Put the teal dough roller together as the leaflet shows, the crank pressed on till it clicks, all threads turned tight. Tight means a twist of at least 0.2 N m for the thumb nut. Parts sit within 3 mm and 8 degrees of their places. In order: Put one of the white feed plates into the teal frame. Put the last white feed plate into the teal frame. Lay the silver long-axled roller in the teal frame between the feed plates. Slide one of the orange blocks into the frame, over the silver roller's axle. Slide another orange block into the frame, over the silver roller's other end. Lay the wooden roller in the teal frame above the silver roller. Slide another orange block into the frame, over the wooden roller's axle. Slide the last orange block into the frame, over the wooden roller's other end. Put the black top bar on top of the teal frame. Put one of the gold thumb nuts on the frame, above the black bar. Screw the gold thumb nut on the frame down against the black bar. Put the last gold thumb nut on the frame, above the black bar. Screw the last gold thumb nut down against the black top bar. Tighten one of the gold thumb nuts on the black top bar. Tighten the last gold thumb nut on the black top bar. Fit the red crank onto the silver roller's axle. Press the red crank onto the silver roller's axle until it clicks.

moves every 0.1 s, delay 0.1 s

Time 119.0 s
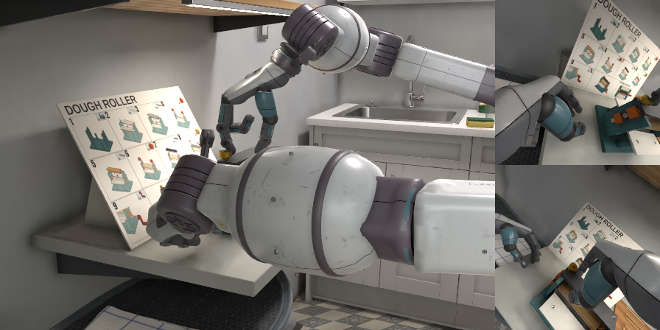C513 R498551508497600501401497513020t522530653i523586655m509554593e582507606 L480581473543551574590472467024t522464653i530420655m506420655e577541363

R502500482
R496500480e495496484
R490502481500500500500
R485502486i499505501
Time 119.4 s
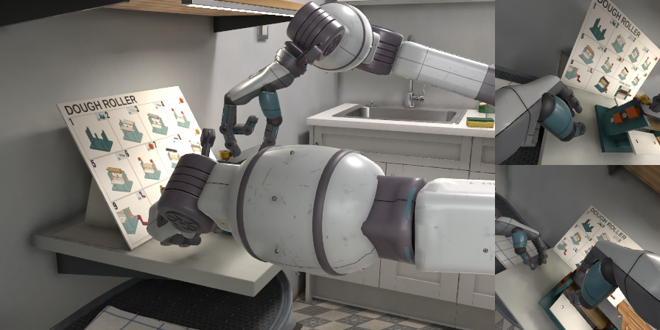C513 R498550501497600501401497513019t522530653i523583654m509554593e580506601 L480581473543551574590472467024t522464653i530420655m506420655e577541363

R482502493
R484500502i500502500
R489500509i500499500
R497499514i500499500
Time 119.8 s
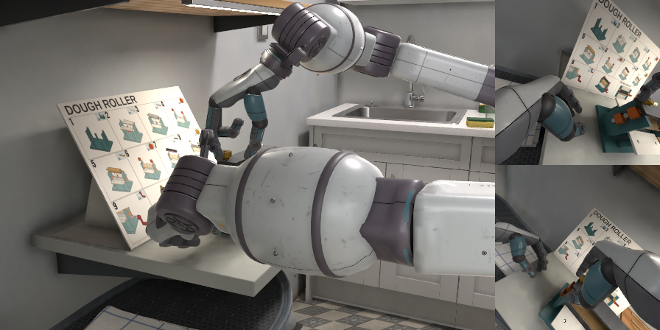C513 R491551499497600502401497513021t522530653i522587655m509554593e578507595 L479581473543551574590472467024t522464653i530420655m506420655e578541363

R503499518
R507500521e508498520
R510500520i500493499e508496518
R513499514i500491499
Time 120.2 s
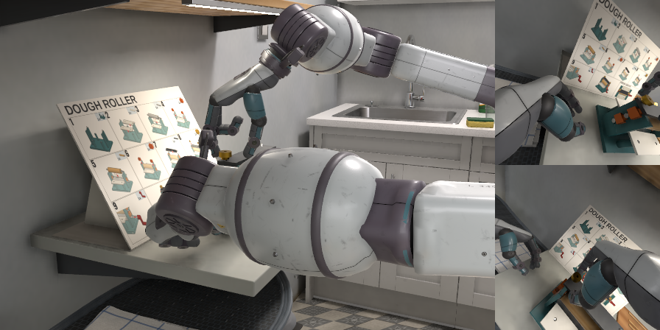C513 R492551506497600501401496513024t522530653i522593655m509554593e580507601 L479581473543551574590472467024t522464653i530420655m506420655e578541363

R515499506i501491499
R513500498i500495499
R510501491i499500500
R506501486i500502500
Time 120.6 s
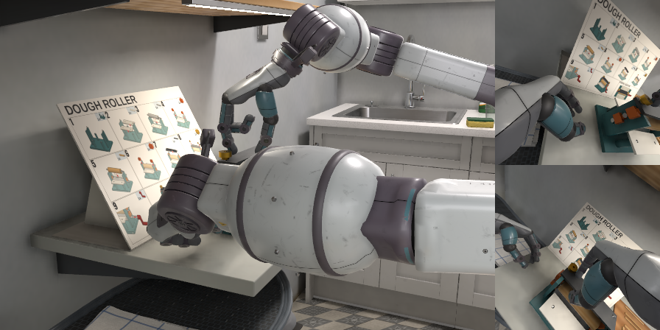C513 R498551508496600501401496513019t521530653i523583654m509554593e582507606 L480581473543551574590472467024t522464653i530420655m506420655e578541363

R502500483i500503500
R496500481
R491501482i499505501e494497482
R486502486i499506501
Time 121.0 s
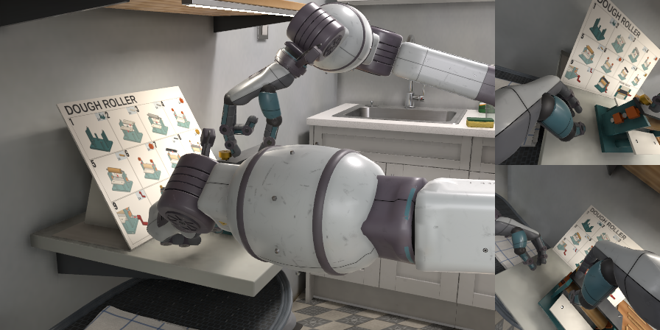C513 R498550501497600501401496513018t522530653i523582654m509554593e580507601 L480581473543551574590472467024t522464653i530420655m506420655e577541363

R482501492i499507501
R483501502i499505501
R488500510i500500501
R497499515i500498500
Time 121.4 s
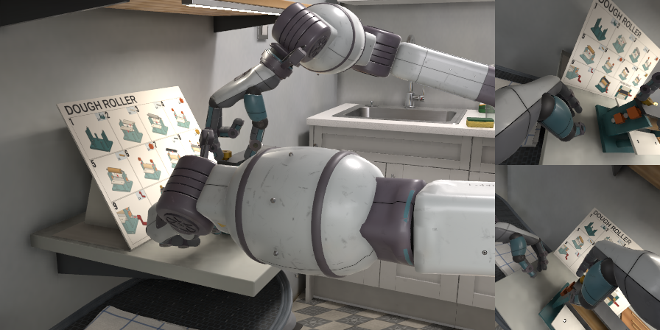C513 R491551499497600502401497513022t522530653i522589655m509554593e578507595 L479581473543551574590472467024t522464653i530420655m506420655e578541363

R503499517
R507500519i500496499
R510500519i500492499e508498519
R513500514i501490498e508497517
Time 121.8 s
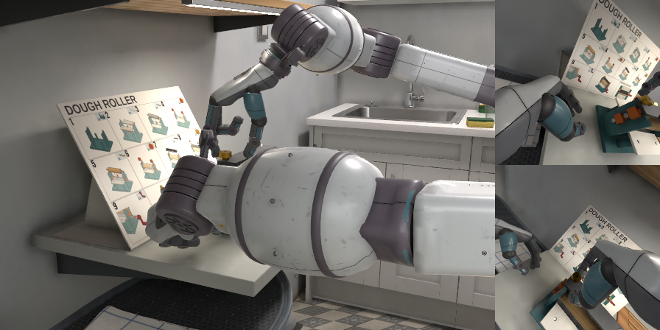C513 R492551506497600501401496513024t522530653i522593656m509554593e580508601 L479581473543551574590472467024t522464653i530420655m506420655e578541363

R515499506i501490498e506496511
R513500498
R510500491i500501500
R506500486i500503501
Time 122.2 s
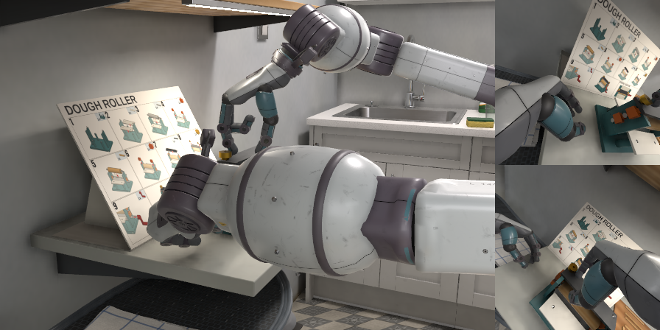C513 R498551508496600501401496513019t521530653i523583654m509554593e582506605 L480581473543551574590472467024t522464653i530420655m506420655e578541363

R502500483
R496501481i499504501
R491501482i499505501
R486502486
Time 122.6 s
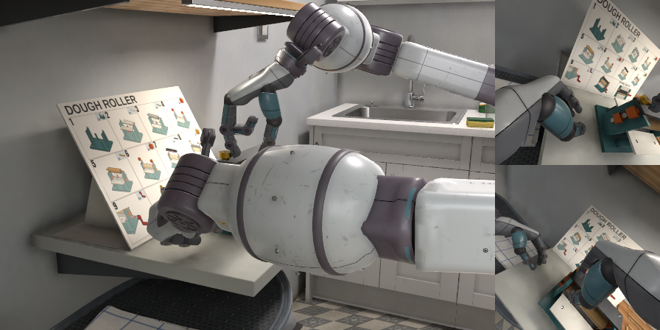C513 R498550501497600501401496513018t522530653i523583654m509554593e580506601 L480581473543551574590472467024t522464653i530420655m506420655e577541363

R482502492i499506501
R483501502e498500494
R488500510i500499500
R497499515
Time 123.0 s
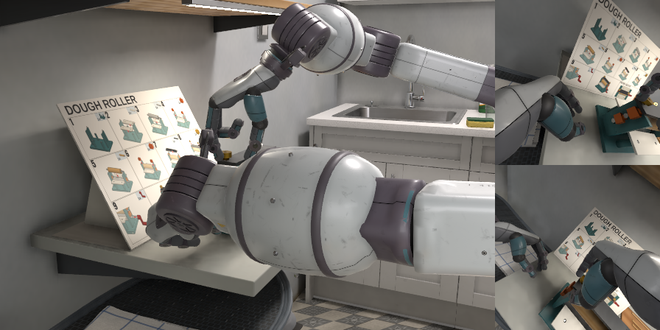C513 R491551499497600502401497513021t522530653i522588655m509554593e578507595 L479581473543551574590472467024t522464653i530420655m506420655e578541363

R503500517
R507500520
R510500519i500493499
R513499514i501490498e507497515
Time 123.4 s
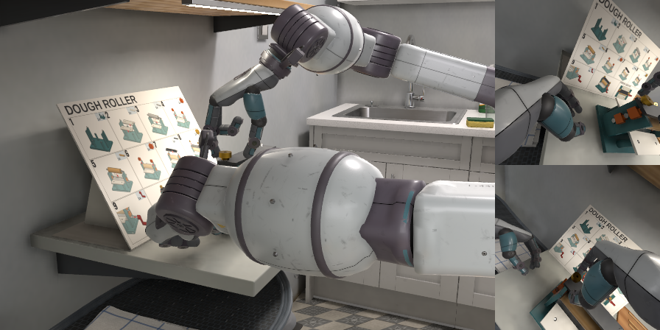C513 R492551506497600501401496513024t522530653i522593656m509554593e580508601 L479581473543551574590472467024t522464653i530420655m506420655e578541363

R514499507i501491498
R509500503i501495499
Ri500501500
Ri500503501
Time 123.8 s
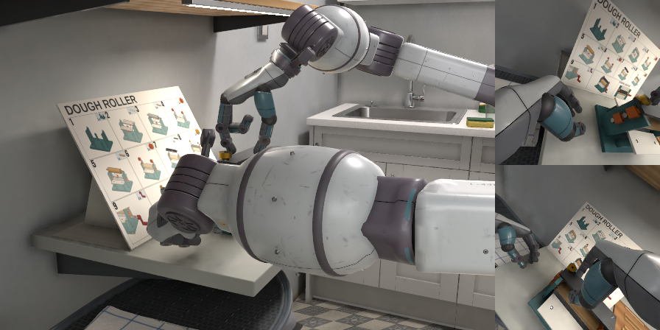C513 R497551510496600501401496513019t521530653i523583654m509554593e582507606 L480581473543551574590472467024t522464653i530420655m506420655e578541363

Ri499503501
R501499499
R505499495
R508499490
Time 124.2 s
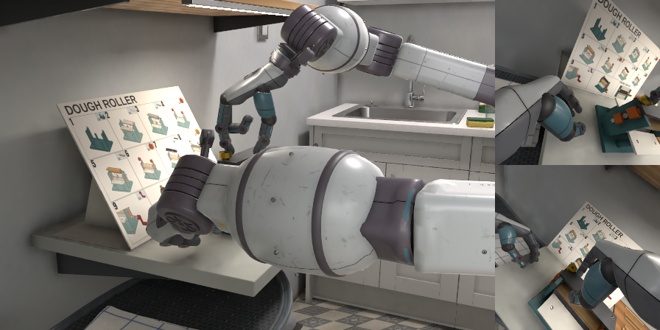C513 R497551509497600501401497513020t522530653i522586655m509554593e582507606 L480581473543551574590472467024t522464653i530420655m506420655e577541363

R506500485
R502500483
R496501481
R490502481i500503500e494496481
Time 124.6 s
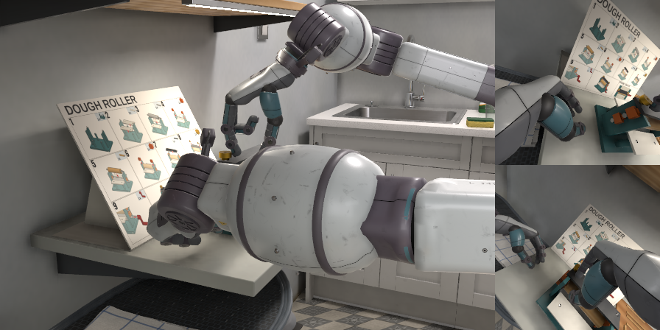C513 R499550502496600501401496513018t522530653i523583654m509554593e580507601 L480581473543551574590472467024t522464653i530420655m506420655e577541363

R485502485i499505501e494498482
R482501492
R484501502
R489500510i500499500
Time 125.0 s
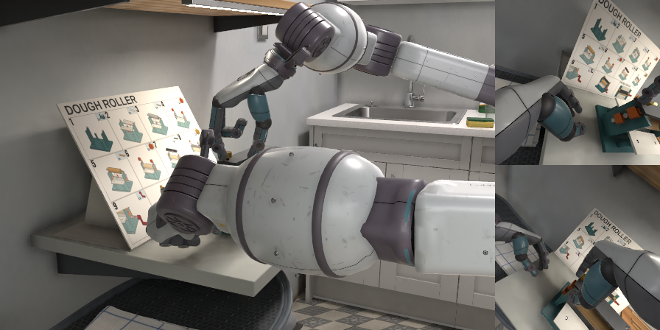C513 R493551498497600502401497513021t522530653i522587655m509554593e578506595 L480581473543551574590472467024t522464653i530420655m506420655e578541363

R497499515500500501500
R503499518
R507500520
R510500519i500494499e507498517
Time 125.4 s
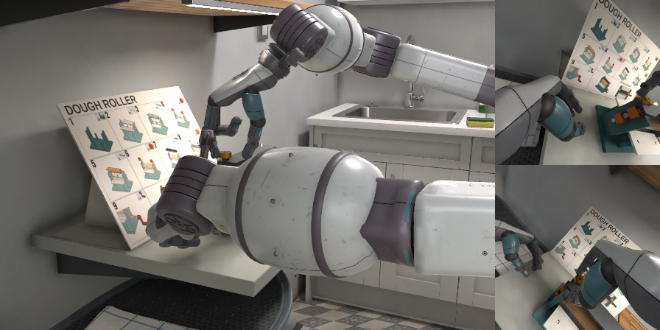C513 R491551504496600502401496513023t522530653i522593656m509554593e579508598 L479581473543551575590472467024t522464653i530420655m506420655e578541363

R513499514i501491498e507497515
R515499507i501491498e506497512
R513500498i500494499
R510500491i499500500
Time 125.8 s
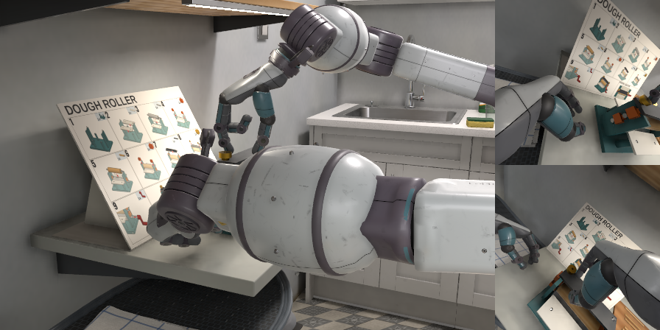C513 R497551509496600501401496513019t521530653i523584654m509554593e582507605 L480581473543551574590472467024t522464653i530420655m506420655e577541363

R506500486i500502501
R502500483i500503501
R497501481
R491501482i499505501
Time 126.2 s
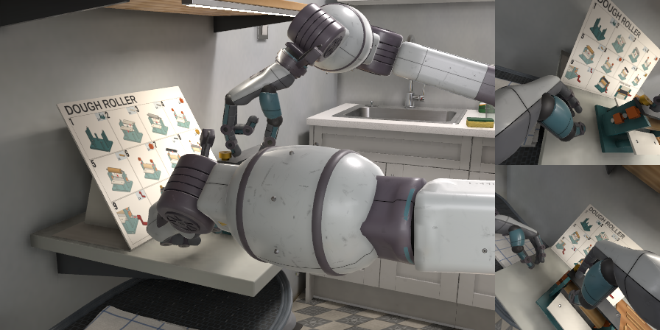C513 R499550503496600502401496513018t522530653i523583654m509554593e581506602 L480581473543551574590472467024t522464653i530420655m506420655e577541363

R485502486e494498482
R482502492i499506501
R484500501i499505500
R488500510i500500499
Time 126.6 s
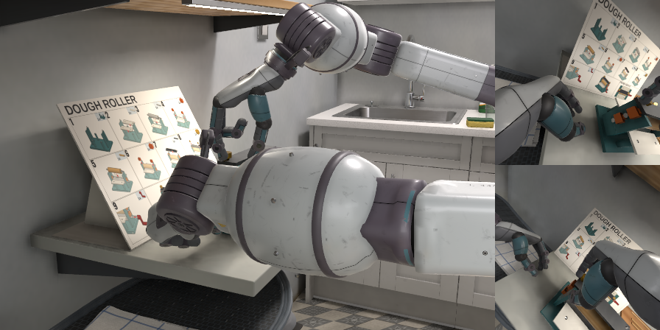C513 R492551498497600502401497513021t522530653i522588655m509554593e578506595 L479581473543551574590472467024t522464653i530420655m506420655e578541363

R496500516
R503500518i500498500
R507499519
R510500518i500493500
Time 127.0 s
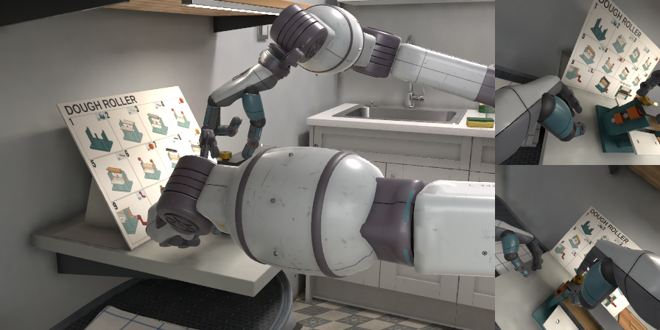C513 R491551504496600502401496513023t522530653i522593655m509554593e579507598 L479581473543551575590472467024t522464653i530420655m506420655e578541363

R513500514i501491499e507497515
R515499507i501491499
R514499498i501494499
R512500491i499500500
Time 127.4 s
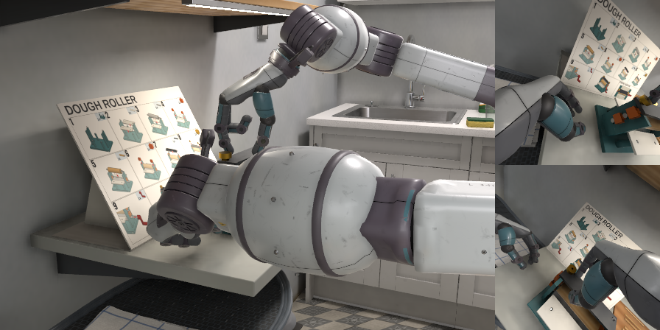C513 R497551509496600501401496513019t522530653i523584655m509554593e582507605 L480581473543551574590472467024t522464653i530420655m506420655e577542363

R507501486i500502500
R502500483i500503500
R496500481
R491501482i500503501e493497480
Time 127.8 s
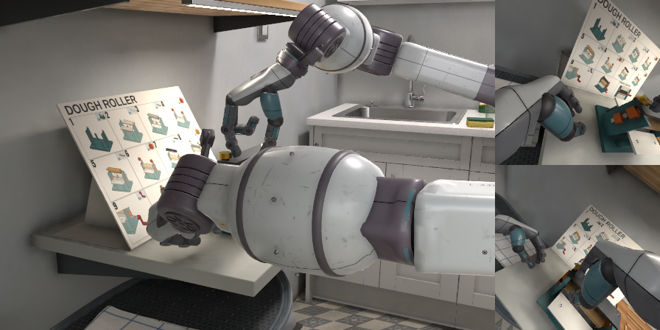C513 R499550503496600502401496513019t522530653i523584654m509554593e581506602 L480581473543551574590472467024t522464653i530420655m506420655e578542363

R485502486i499505501
R481501492
R483501502
R487500510i500499500
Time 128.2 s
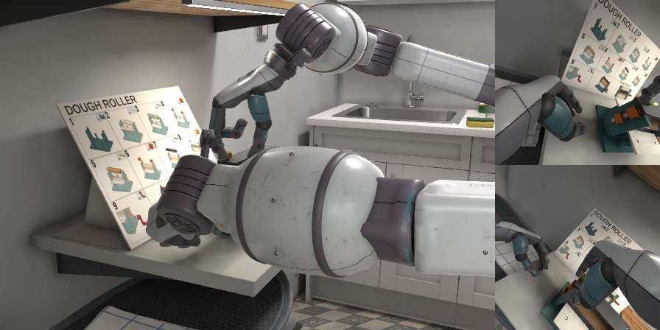C513 R493551498497600502401497513021t522530653i522588655m509554593e578506595 L480581473543551574590472467024t522464653i530420655m506420655e578541363

R495499516
R503499518
R507499519e507498518
R509500520i500495499e508496518
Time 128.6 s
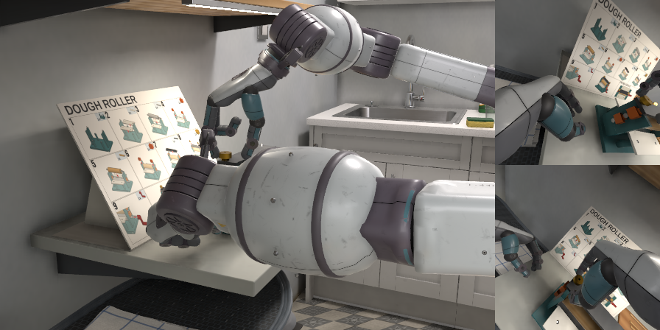C513 R491551504496600502401496513023t522530653i522591656m509554593e579508598 L479581473543551574590472467024t522464653i530420655m506420655e578541363

R513500515i500493499
R515499508i501493499
R510499503i500498500
Ri500501500
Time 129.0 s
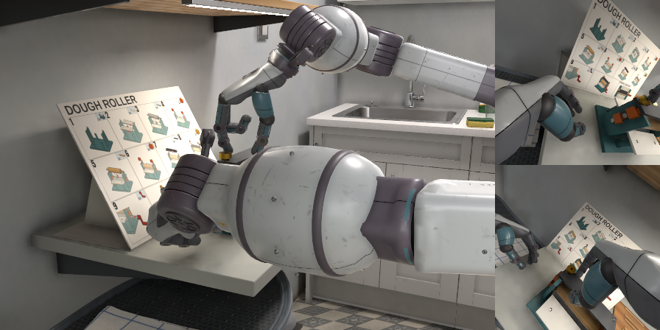C513 R496551510496600501401496513020t522530653i523585655m509554593e582507606 L480581473543551574590472467024t522464653i530420655m506420655e577542363

hold
hold
R506500495
R511500489
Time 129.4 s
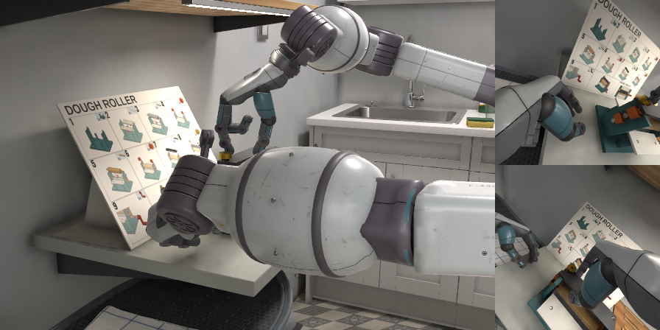C513 R497551510496600502401496513020t522530653i523586655m509554593e582507606 L480581473543551574590472467024t522464653i530420655m506420655e578542363

R508500485
R501500483
R495501481
R490502482e493497480
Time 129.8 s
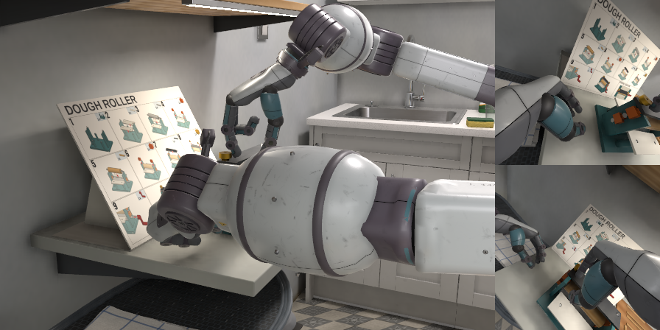C513 R499551503496600502401496513019t522530653i523584654m509554593e581506603 L480581473543551574590472467024t522464653i530420655m506420655e577542363

R485502486
R481501492i499505501
R483501502i500502500
R487500510
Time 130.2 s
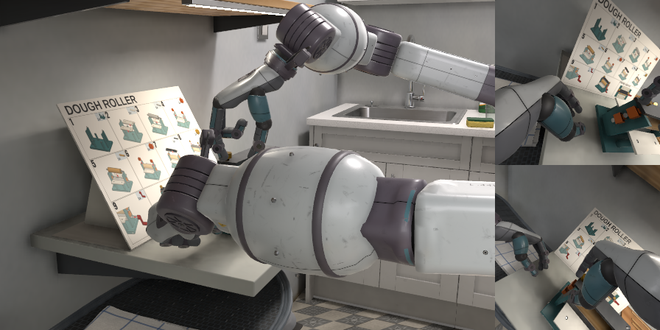C513 R493551498497600502401497513021t522530653i522587655m509554593e578506595 L480581473543551574590472467024t522464653i530420655m506420655e578541363

R495499516
R503499518
R507500520500500500500i499498500
R509500520i499495500e508498519
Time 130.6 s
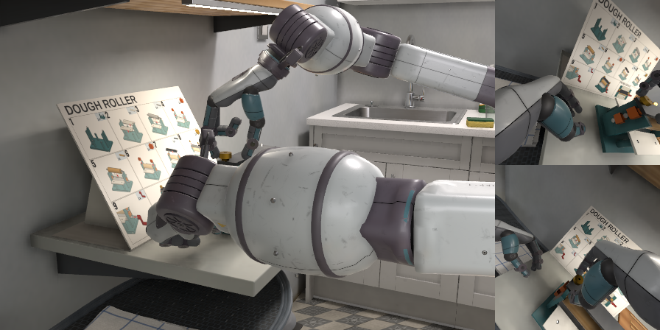C513 R491551504496600502401496513023t522530653i523592655m509554593e579508598 L479581473543551574590472467024t522464653i530420655m506420655e578541363

R513500516i500491499e508496517
R515499508i501493499
R510499503i500497500
Ri500501500
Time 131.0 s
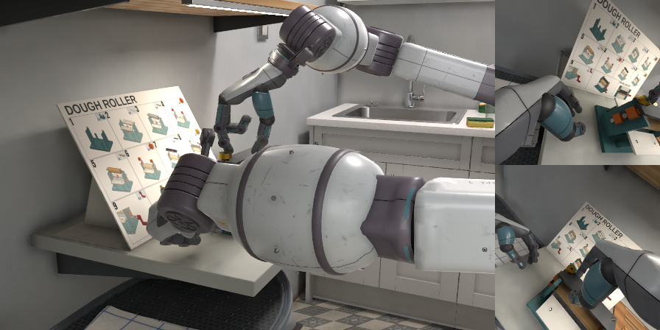C513 R496551510496600501401496513019t522530653i523584654m509554593e582507606 L480581473543551574590472467024t522464653i530420655m506420655e577541363

hold
hold
R502490507t500498500i500503500
R505481516t500495500i499506500
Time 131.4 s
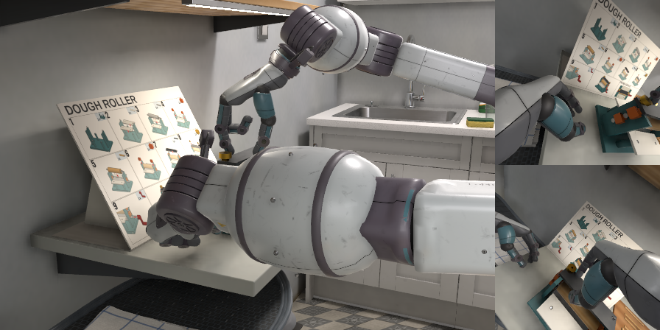C513 R496551510497600502401497513020t522530653i523586654m509554593e582507606 L480581473543551574590472467024t522464653i530420655m506420655e577541363

R508481532t500491500i499509500
R510489545500501500500t500493500e521497537
R510498556e525501543
R511505560e528507546
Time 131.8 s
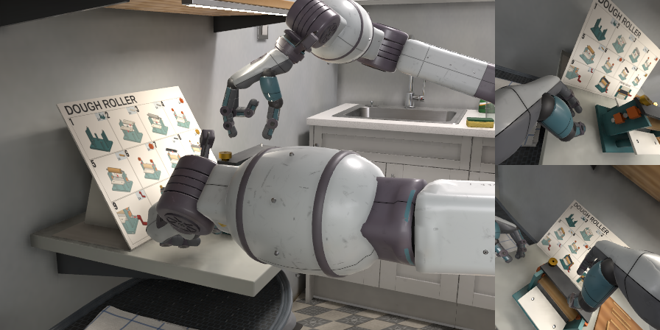C513 R500544526496600502401496514032t521522653i522594654m509554593e588505616 L480581473543551574590472467024t522464653i530420655m506420655e578541363

R510511562500501499500e530511546
R509514561e531514544
R508515560500501500500e531515540
R508518560500502500500e533517539
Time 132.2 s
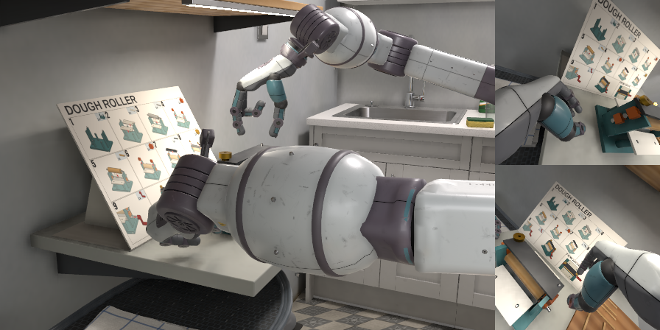C513 R504549552496600502401496514033t521521653i522595654m509554593e601509637 L480581473543551574590472467024t522464653i530420655m506420655e578541363

R506520560e532519535
R504519560e532518532
R503518560500501499500e532515528
R502513561e533513526
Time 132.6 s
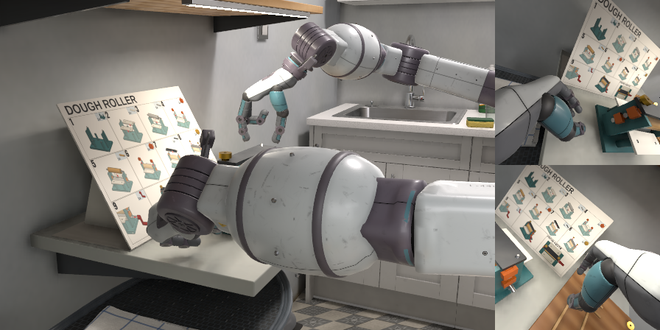C513 R507558579496600502401496516033t521521653i522595654m509554593e615517652 L480581473543551574590472467024t522464653i530420655m506420655e578542363

R503511562500501500500e533513524
R503508563500502500500e530511520
R502504563e530508518
R502502562e529507516
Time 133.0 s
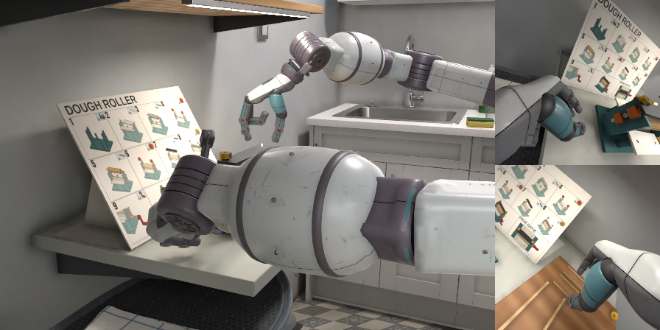C513 R508562606497600501402497518033t521521653i522595654m509554593e630523663 L480581473543551574590472467024t522464653i530420655m506420655e578541363

R502502563500501500500e527508514
R502502563e525507512
R502504563501502500500e522508510
R502506562e518507508
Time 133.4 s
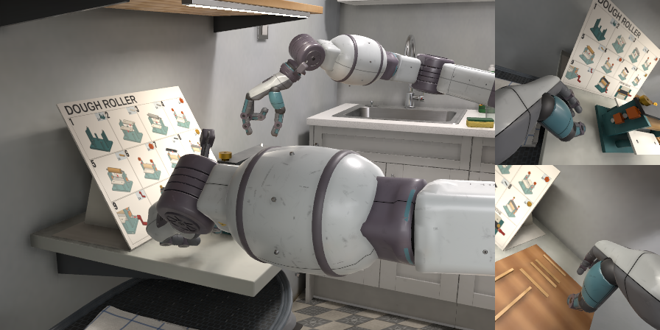C513 R509563634497600501402497519033t521521653i522595654m509554593e641526669 L480581473543551574590472467024t522464653i530420655m506420655e578541363

R502512556e516509507
R502519548500501501500e513511506
R501522533
R500520517
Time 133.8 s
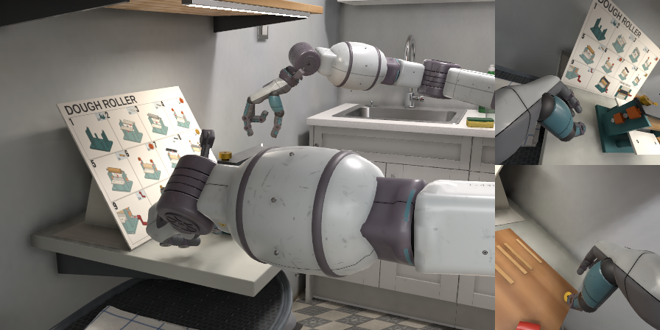C513 R510569657497600502402496521033t521521653i522595654m509554593e648530672 L480581473543551574590472467024t522464653i530420655m506420655e578541363

R499517506
R499512501
R500506500
hold
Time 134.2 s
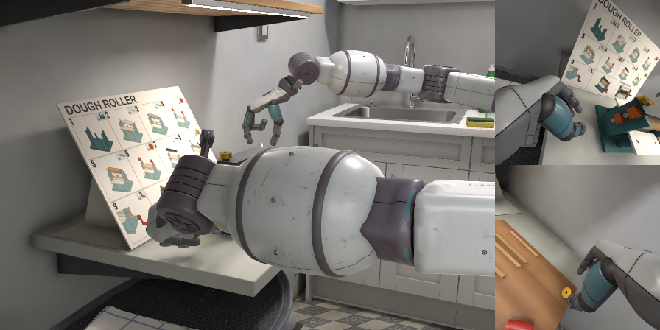C513 R509575659496600502402496521033t521521653i522595654m509554593e649534673 L480581473543551574590472467024t522464653i530420655m506420655e578541363

hold
hold
R501503494511494498500
R503506488522489496500
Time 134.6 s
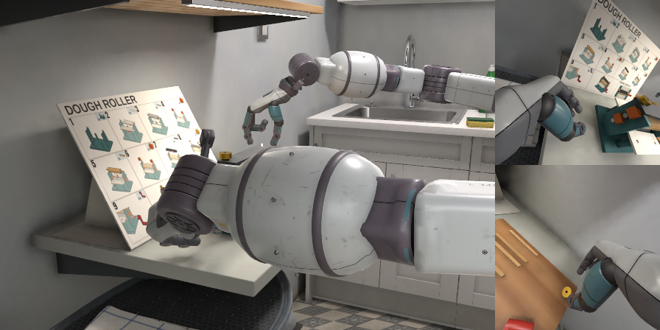C513 R510576660497600504402496520033t521521653i522595654m509554593e650534673 L480581473543551574590472467024t522464653i530420655m506420655e578541363

R504506484526486496500e494488497
R505505485527486497500
R506506486527486499500
R506509487526486501500
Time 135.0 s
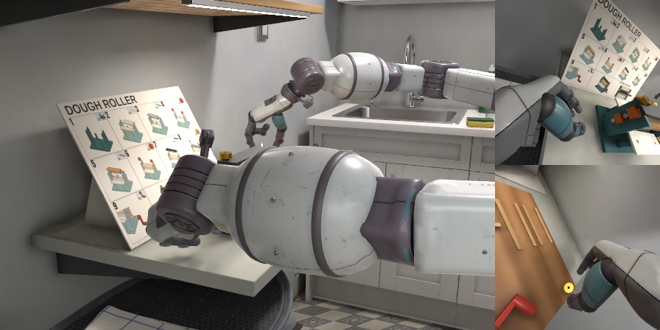C513 R511578655496591541400497498033t521521653i522595654m509554593e647530672 L480581473543551574590472467024t522464653i530420655m506420655e577541363

R506508489524486502500
R506507490521488502500e503500501
R504504493513493501500
hold
